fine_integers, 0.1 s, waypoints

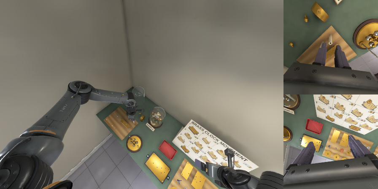R 404 -248 347, 24 9 -97, 35 -94 0, 94. L 461 290 142, 0 0 -100, -89 -46 0, 26. Base. Camera 221 40 967, 49 32 -81, 55 -84 0
40436,-24794,34725,-30206,-5394,-4001,9400,46111,28967,14217,26838,-16223,-4,2595,0,0,0

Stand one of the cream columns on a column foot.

40413,-24854,34722,-30206,-5393,-3995,9400,46207,29063,13810,26881,-16237,44,2594,-3,4,0
